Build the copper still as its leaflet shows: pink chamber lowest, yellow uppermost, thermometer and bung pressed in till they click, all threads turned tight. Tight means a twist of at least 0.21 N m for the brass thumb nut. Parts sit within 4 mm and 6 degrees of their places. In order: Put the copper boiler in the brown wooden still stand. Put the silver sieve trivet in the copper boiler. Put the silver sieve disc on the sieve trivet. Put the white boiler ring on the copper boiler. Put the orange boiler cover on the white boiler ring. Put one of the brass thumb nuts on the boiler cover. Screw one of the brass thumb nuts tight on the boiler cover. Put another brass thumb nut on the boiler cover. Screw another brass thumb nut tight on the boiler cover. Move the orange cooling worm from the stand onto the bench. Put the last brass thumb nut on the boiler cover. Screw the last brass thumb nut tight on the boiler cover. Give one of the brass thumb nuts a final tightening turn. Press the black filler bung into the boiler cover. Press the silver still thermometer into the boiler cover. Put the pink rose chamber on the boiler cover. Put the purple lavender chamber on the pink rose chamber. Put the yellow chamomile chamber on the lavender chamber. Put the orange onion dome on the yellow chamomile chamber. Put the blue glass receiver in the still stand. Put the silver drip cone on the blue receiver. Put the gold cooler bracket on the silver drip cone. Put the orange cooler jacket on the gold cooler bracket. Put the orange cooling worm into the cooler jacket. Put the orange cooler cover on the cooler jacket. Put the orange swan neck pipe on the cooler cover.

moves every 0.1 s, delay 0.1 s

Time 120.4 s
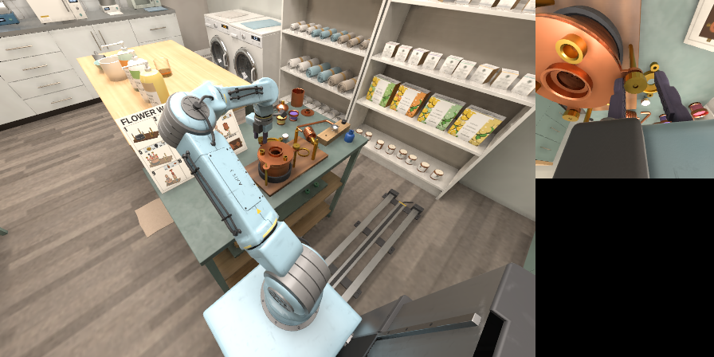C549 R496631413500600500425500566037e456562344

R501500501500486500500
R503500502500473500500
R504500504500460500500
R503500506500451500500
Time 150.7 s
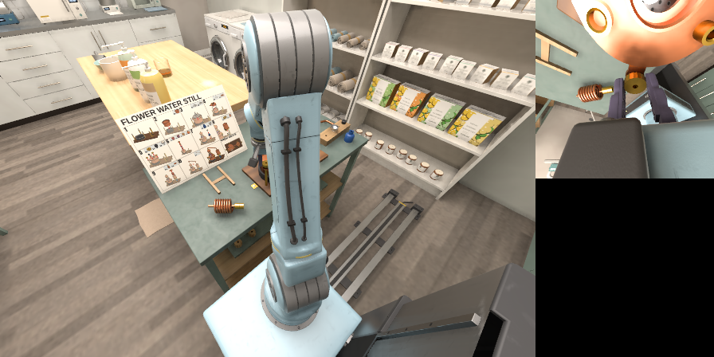C549 R495630380501600500599499485026e504525319

R504501505500553500500
R504501505500553501500
R505501504500554501500
R506501503500554500500
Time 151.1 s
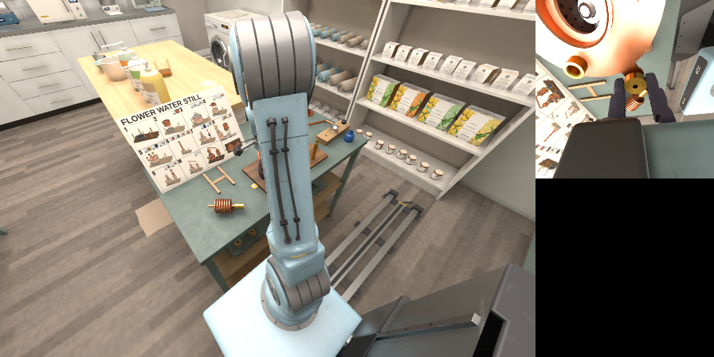C549 R496630382501600500557499418026e500526320

R506501502500554500500
R506501501501554500500
R506500499501554500500
R506500498501555500500
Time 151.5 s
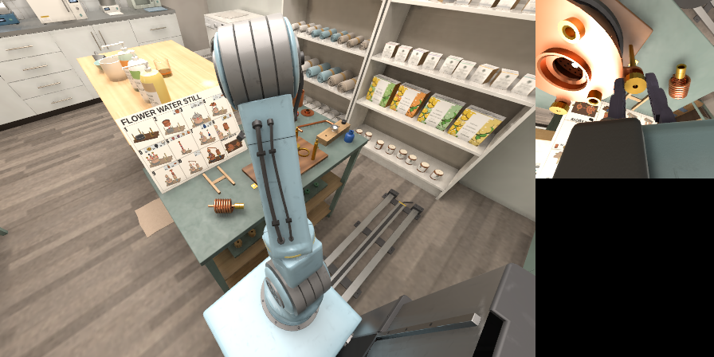C549 R499630382501600499480500402026e495526320

R505500497501554500500
R504501497501553500500
R503501496500554500500
R502501495500554500500
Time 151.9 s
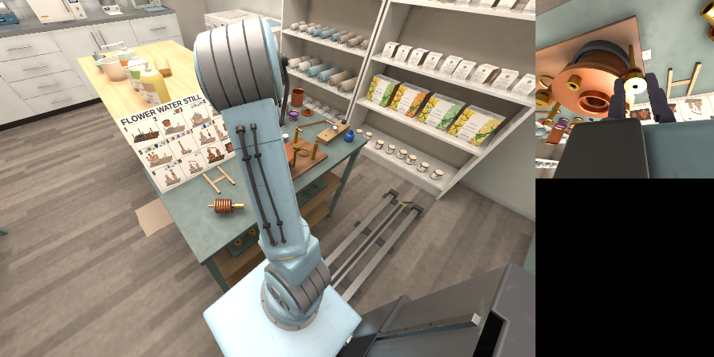C549 R501630381500600499414500448026e490527319

R501501495501553500500
R500501496501547500500
R500501497500535500500e474509498
R500501499500521500500e475510499
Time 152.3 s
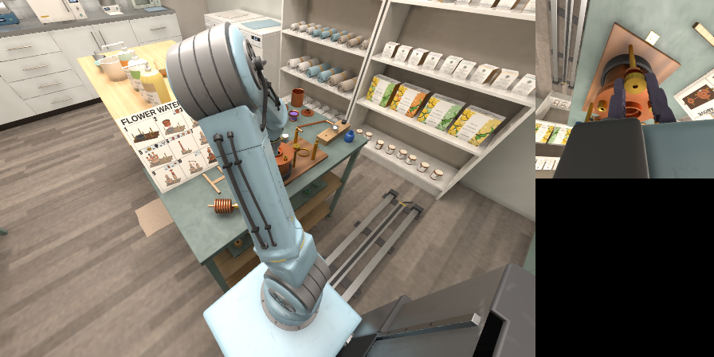C549 R501630378500600500403500523026e482529317

R500501500501509500500
hold
hold
R501501501500500500511
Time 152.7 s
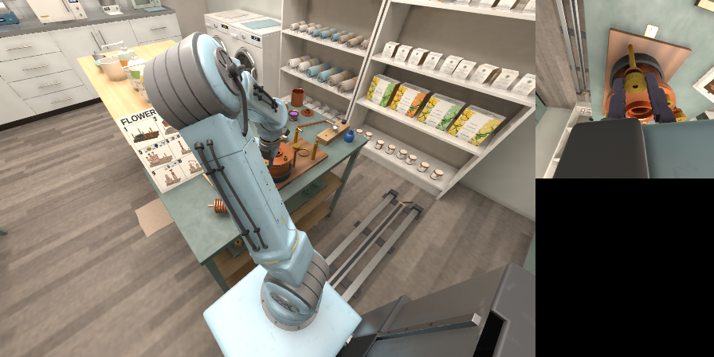C549 R501630378500600500409500541026e476531316

hold
hold
hold
R500500500500497500500
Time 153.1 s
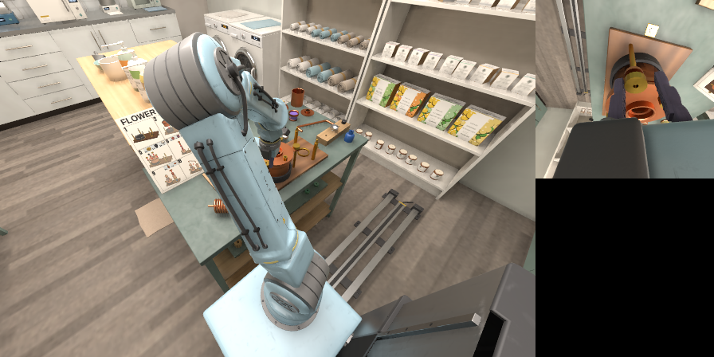C549 R501630378500600500409500542037e476531316

R502500501500486500500e502499501
R503500503500473500500
R502500505500460499500
R501499507500451500500
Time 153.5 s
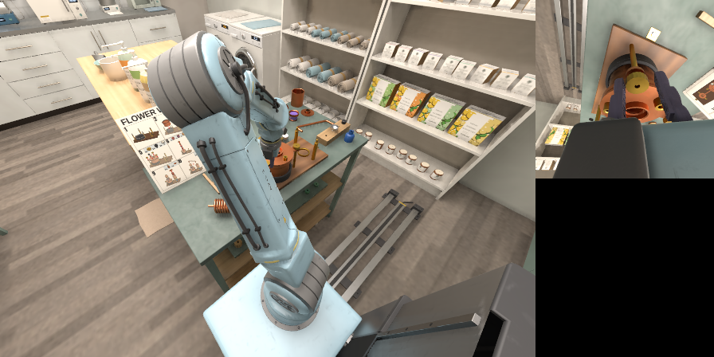C549 R502630378500600500402500521037e478531317

R499499507500447500500
R498500507500447500500
R495500506500446500500
R494500506500446500500
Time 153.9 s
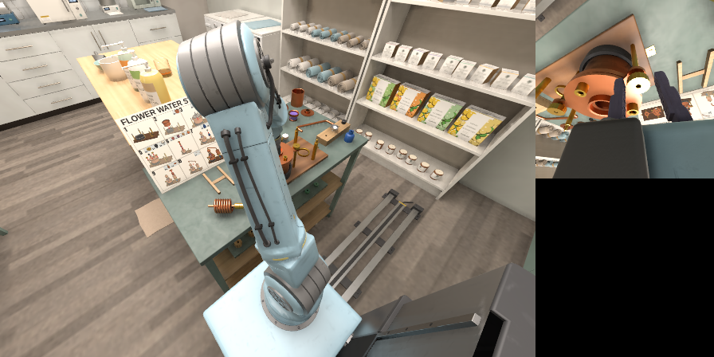C549 R501630381501600500416500446037e487528319

R493500504500446500500
R493500503500447500500
R493500501500446500500
R493500500500447500500
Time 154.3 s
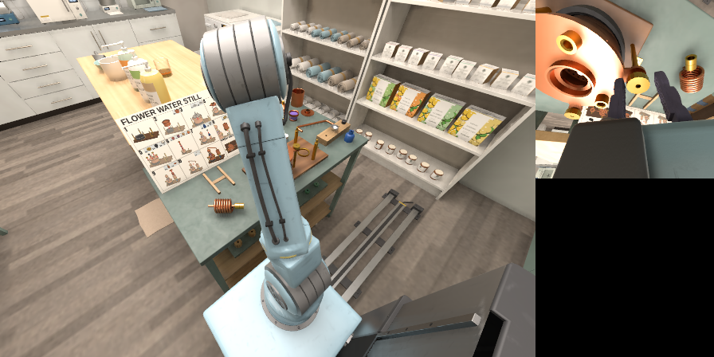C549 R499630383500600500483500401037e493527320

R493500498500447499500
R493500496500446499500
R494500495500446500500
R496500495500447500500
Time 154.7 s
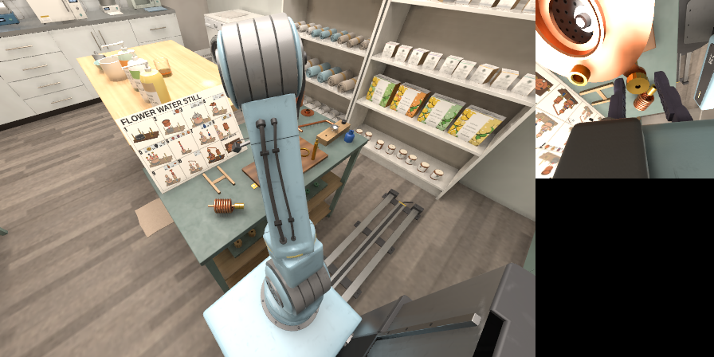C549 R496630382501600500561500421037e497526320

R496500494500447500500
R497500492500446499500
R500500492500446499500
R501500493500447500500
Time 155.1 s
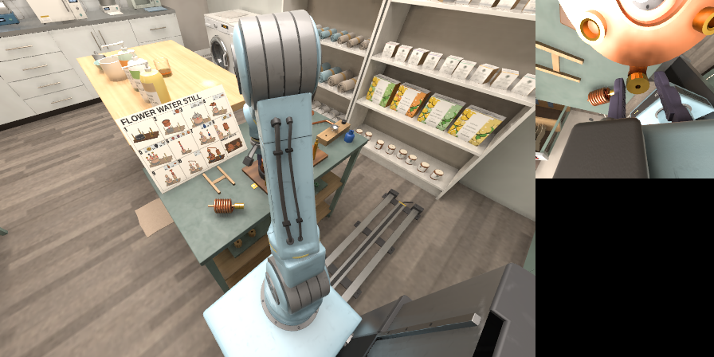C549 R494630380501600500600499491037e502525319

R503500493499448500500
R504500493500449500500
R505500495500449500500
R506500496500449500500
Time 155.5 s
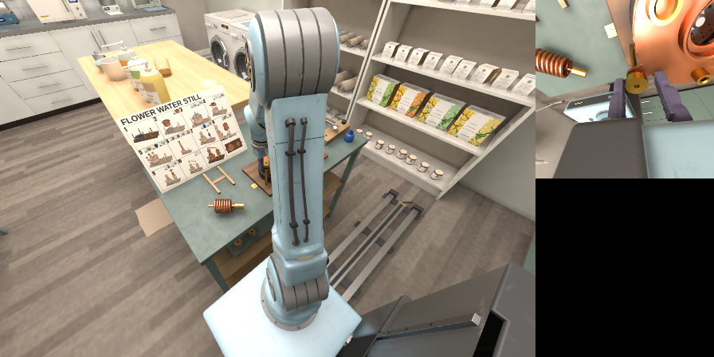C549 R495630377500600500576500565037e506524317

R506500497500449500500
R506499498500451500500
R507499500500451499500
R507500501500451500500
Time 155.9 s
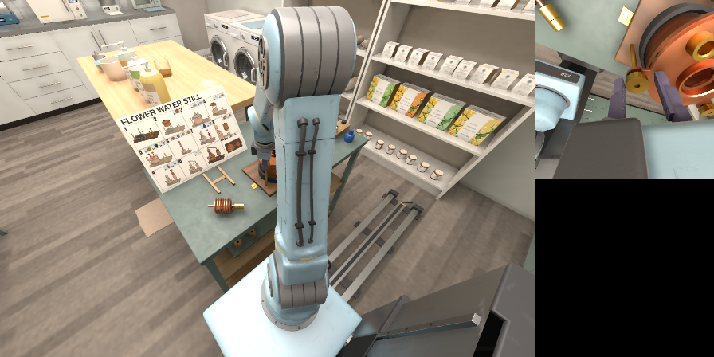C549 R498630375500600500509500600037e510523317

R506500502500451500500
R506500503500452500500
R506500504500451500500
R505500506500450500500
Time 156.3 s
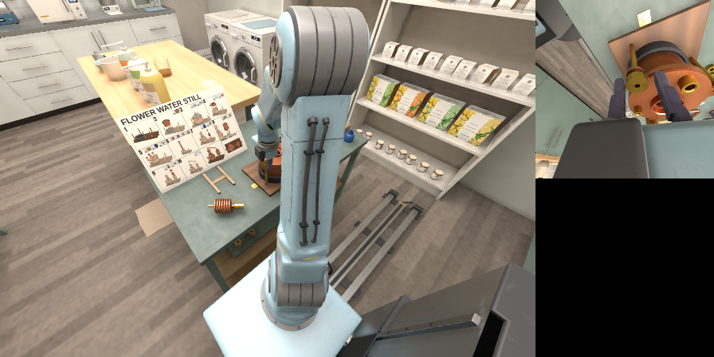C549 R500630376501600500439501579037e514524318

R503500506500452500500
R501501505500461500500
R499501504500474500500
R498500502500487500500
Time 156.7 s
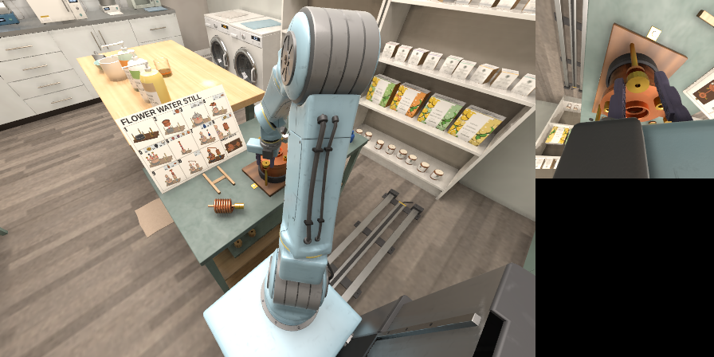C549 R502630378500600500402500521037e517524320

R500499500499496500463
hold
R500500500500501500500
hold
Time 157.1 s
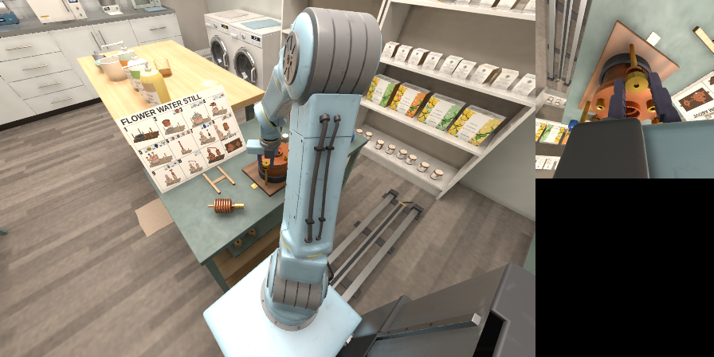C549 R501630379500600499400500509028e518525320

hold
hold
hold
hold
R501501499500514500500
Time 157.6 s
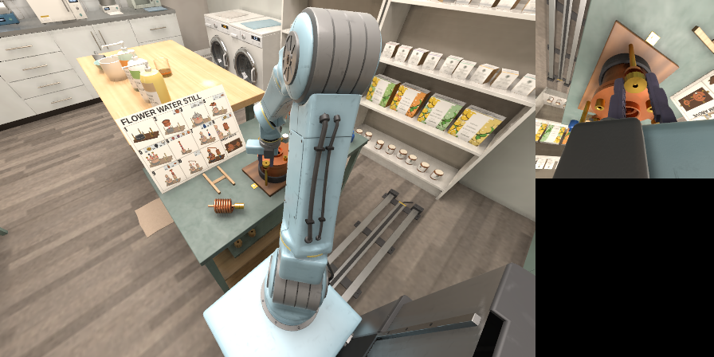C549 R501630379500600500400500510027e518525320

R500501497500530500500
R499501496500541500500
R498501495500548500500
R497501496500551500500
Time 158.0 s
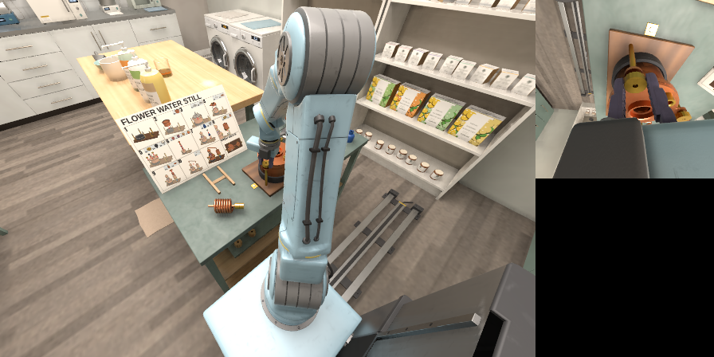C549 R501630377500600499416501554027e516524319

R496501497500550500500
R495501498501550500500
R495501499501551500500
R494501500500550500500
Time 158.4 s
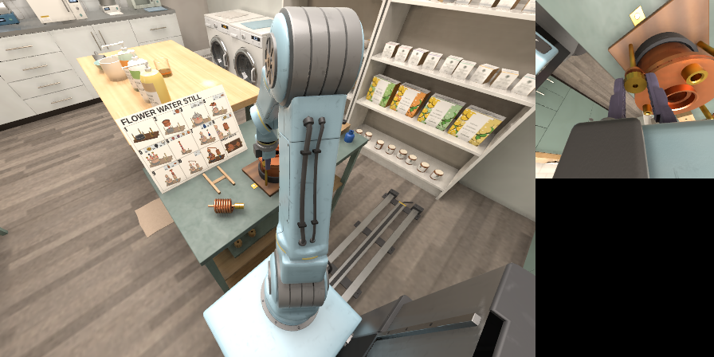C549 R499630376500600500469501595027e512524318

R494501501500551500500
R495501502501550500500
R495501503500550500500
R496501504500551500500
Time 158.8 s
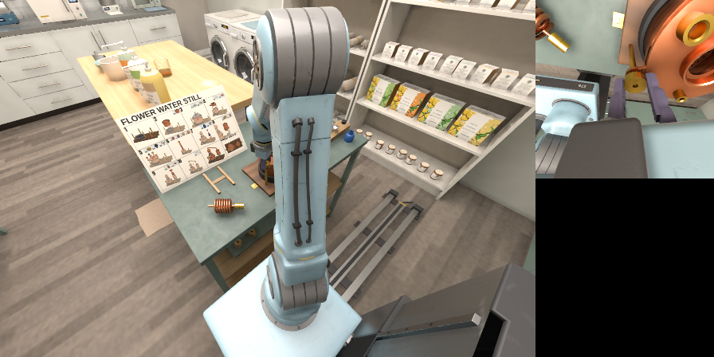C549 R496630376500600500552500585027e508524317

R496501505500551500500
R497501506500552500500
R498501507500553500500
R500501507500553500500
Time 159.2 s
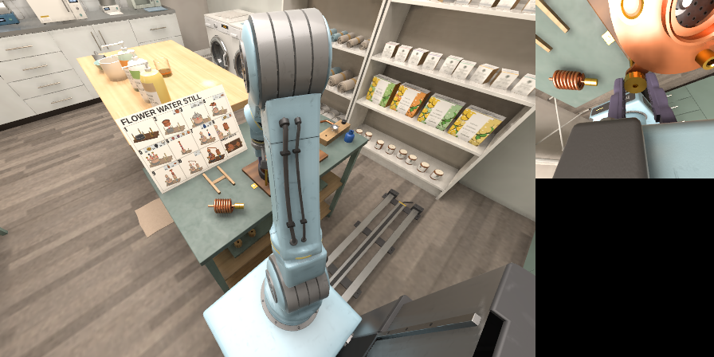C549 R495630378501600499597500523027e504524318

R501501507501554500500
R502501507501555500500
R504501507500555500500
R505501506500556500500
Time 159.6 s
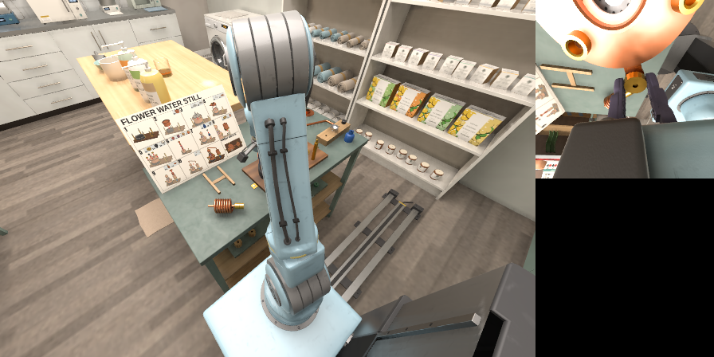C549 R495630381501600500588499453027e499525319

R506501505500555500500
R507501503500556500500
R507501502501555500500
R507501501501555500500
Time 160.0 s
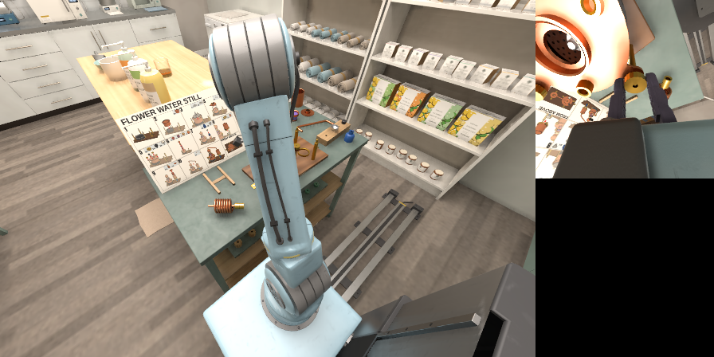C549 R497630382501600499511499401027e495527320

R507501499501556500500
R507501498500555500500e490502498
R506501497500555500500
R505501496501555500500
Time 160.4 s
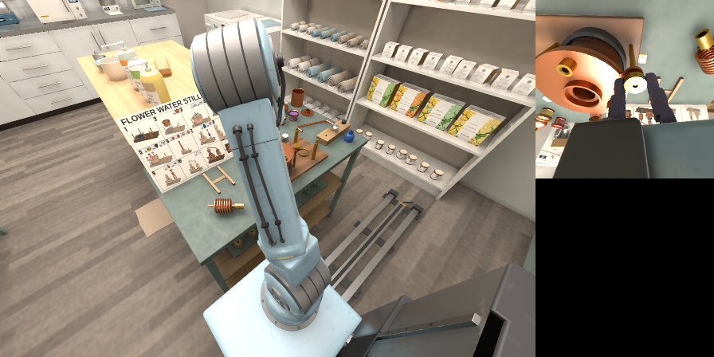C549 R500630382500600499433500426027e490528320

R504501495500555500500
R502501494500555500500
R501501494500555500500
R500501494500555500500
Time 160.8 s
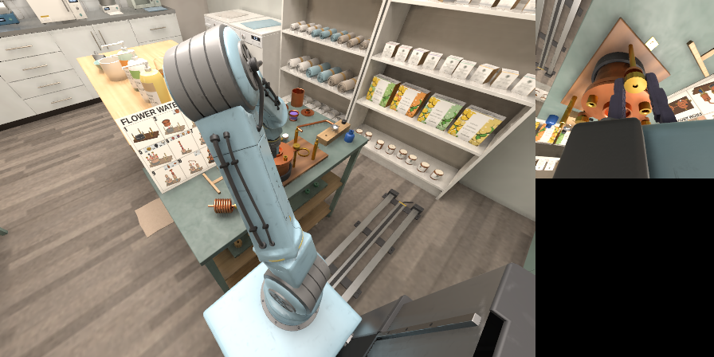C549 R501630379500600499400500501027e482529318

R499501495500545500500e468513498
R499501497500533500500e465517500
R499501499500518499500
R500501500
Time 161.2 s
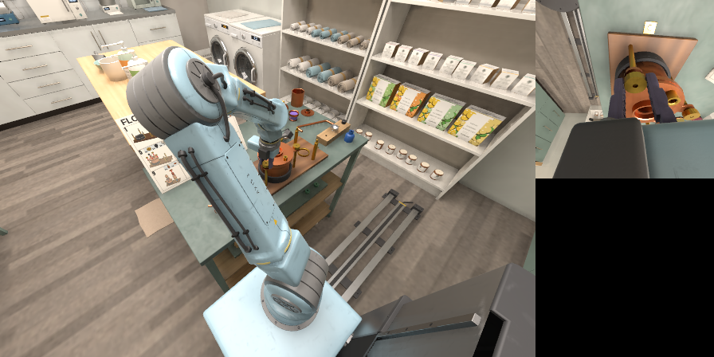C549 R501630377500600500418500558027e469535317

hold
R500501500500500500500
hold
R500501500500500500510
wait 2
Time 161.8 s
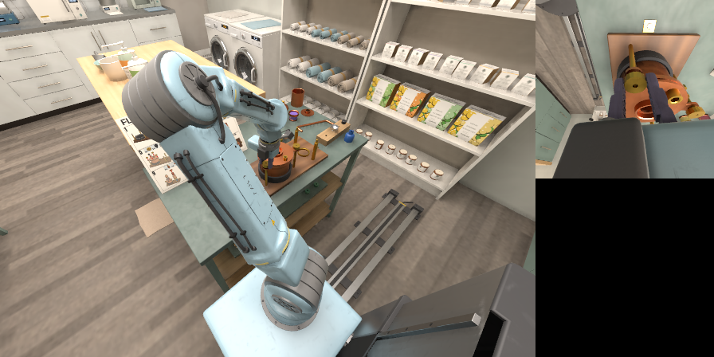C549 R501630377500600500420500560027e467536317

hold
R500500501500499500500
R501500501500488500500e496503502
R503500502500474500500
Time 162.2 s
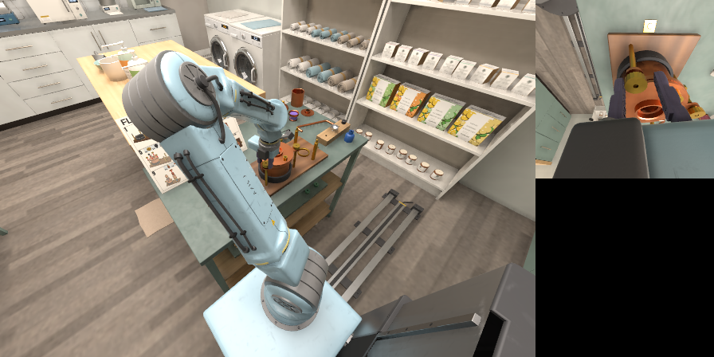C549 R501630377500600500420501559037e467536317

R503500504500461500500
R504500507500450500500
R501500508500446500500
R499499508500445500500
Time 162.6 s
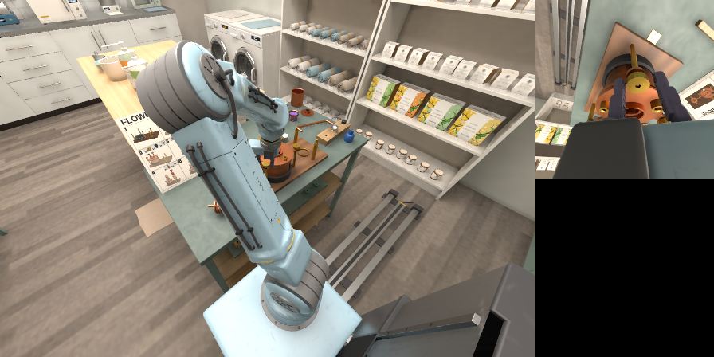C549 R502631379501600499400501507037e473533318

R497499507500445500500
R495500506500445500500
R495500505500446500500
R494500504500445500500
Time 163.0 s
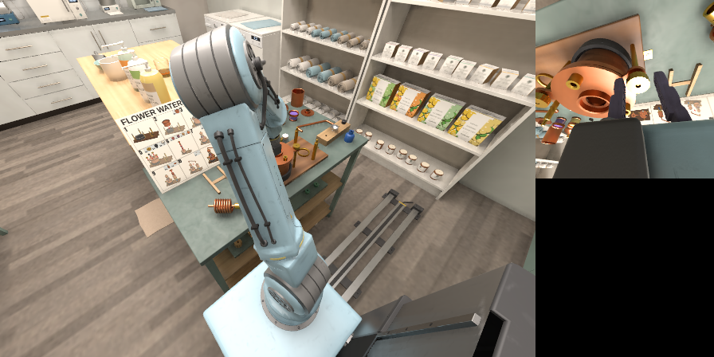C549 R501631382501600500428500430037e484529320

R493500503500445500500
R492500501500445500500
R492500499500445500500
R493500498500445500500
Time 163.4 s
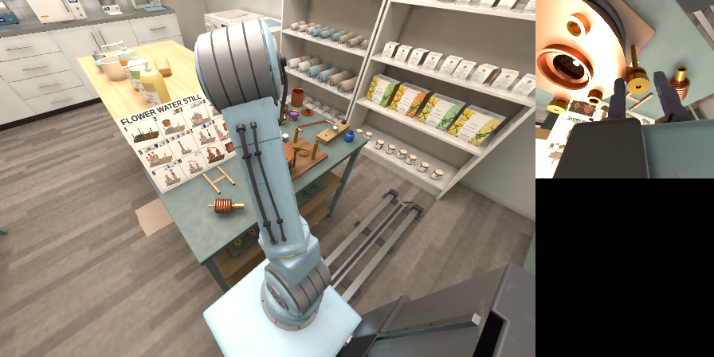C549 R498631383500600500505500400037e491528320

R494500497500445500500
R494500495500445500500
R495500494500446499500
R496500493500444499500
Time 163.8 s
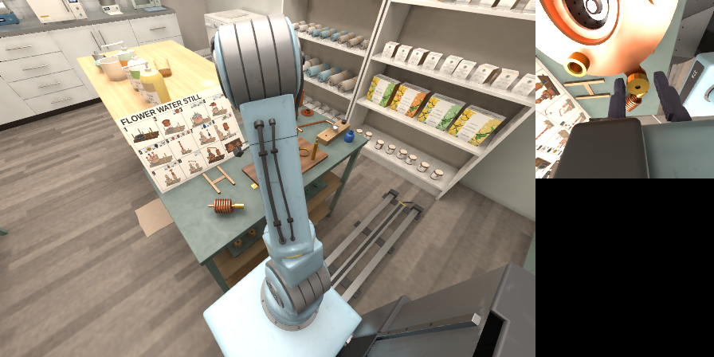C549 R495631382500600500578500437037e497526320

R498500492500445500500
R500499492500445500500
R502500493500446500500
R503500493500446500500
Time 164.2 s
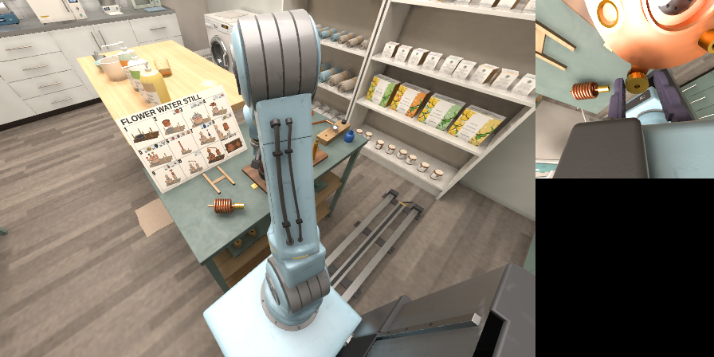C549 R494631379500600500599500516037e502525318

R504500494500448499500
R505500495500449499500
R506500496500449500500
R507500497500451500500
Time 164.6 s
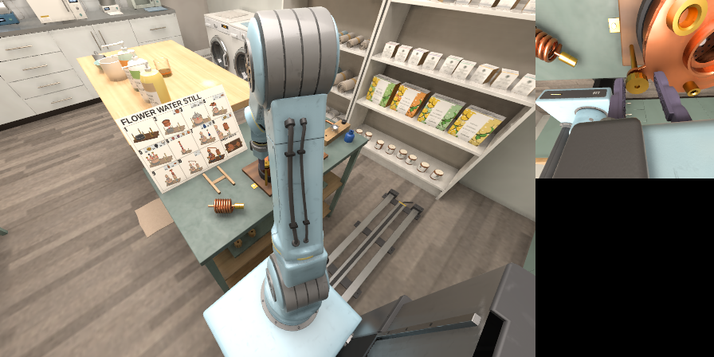C549 R496631376501600500556500583037e506524317

R507500499500450500500
R507500500500450500500
R507500501500450500500
R506500502500450500500
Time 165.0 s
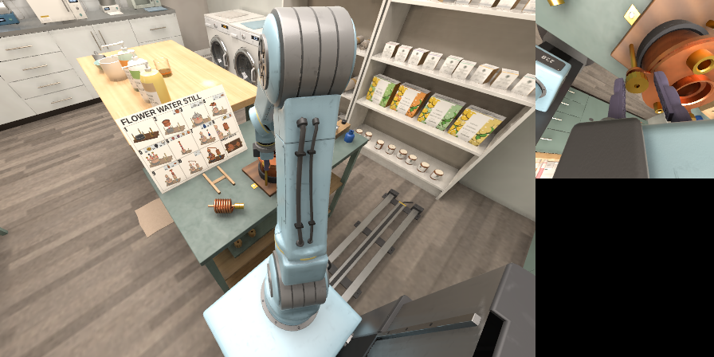C549 R499631375500600500483500599037e510523317

R506500504500450500500
R505500505500450500500
R504500506500450500500
R502500506500458499500
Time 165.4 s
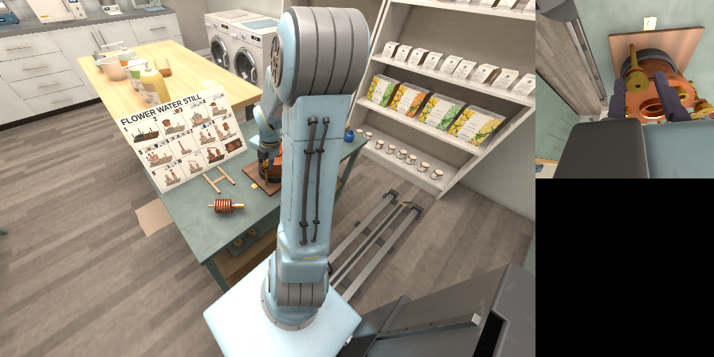C549 R501631377500600500419500559037e514524318

R500500504499469499500
R499500503499481500500
R499500501500493501463
hold
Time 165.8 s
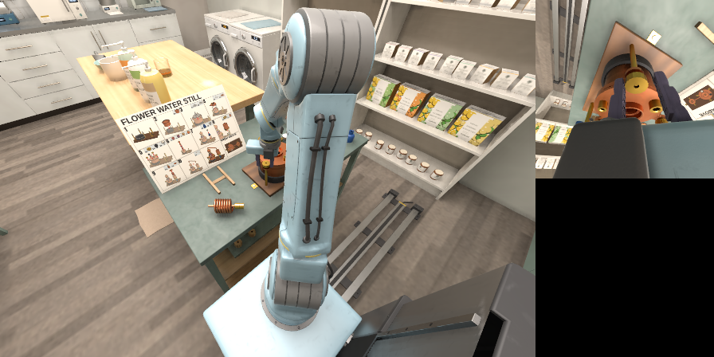C549 R501631379501600499401501513037e516525320

R500500500
hold
hold
hold
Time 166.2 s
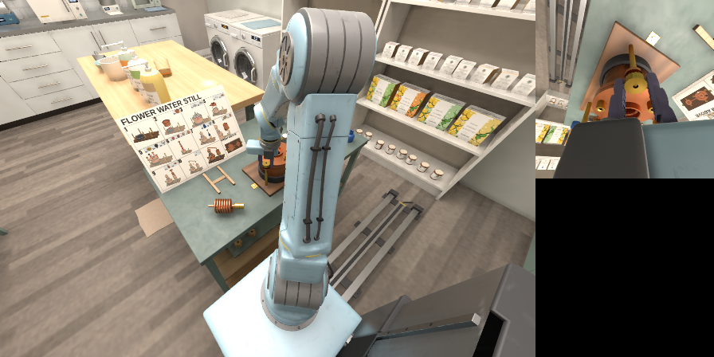C549 R501631379500600500401500512027e516525320

hold
hold
R501500499500514500500
R500500497500529500500
R499500496500540500500
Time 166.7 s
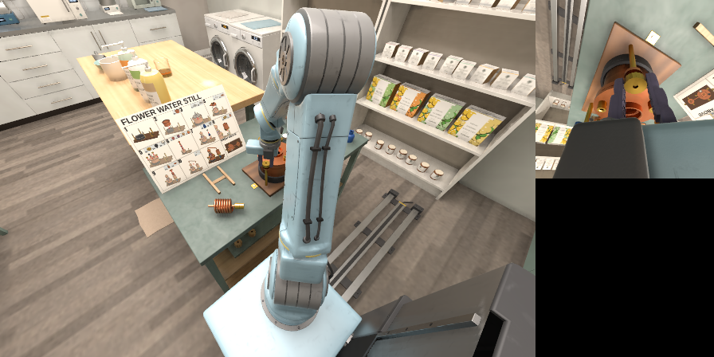C549 R501631379500600500402500520027e516524320

R498500496500547500500
R497500496500550500500
R496500497500551500500
R495500498500550500500
